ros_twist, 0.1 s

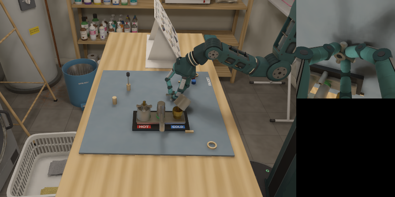R 497 99 36, 24 23 -94, -94 30 -17, 15, tips 0 -19 152, 8 4 147, -18 10 152. Base. Camera 390 1001 680, 19 -78 -60, -97 -25 1

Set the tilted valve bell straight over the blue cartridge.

twist: {linear: {x: 0.000, y: 0.000, z: -0.025}, angular: {x: -0.22, y: 0.19, z: 0.00}}
gripper: {position: 0.000}
thumb: {thumb_x: 0.000, thumb_y: 0.000, thumb_z: 0.000}
index: {index_x: 0.000, index_y: 0.000, index_z: 0.000}
middle: {middle_x: 0.000, middle_y: 0.000, middle_z: 0.000}
cmd_vel: {linear: {x: 0.000, y: 0.000}, angular: {z: 0.00}}
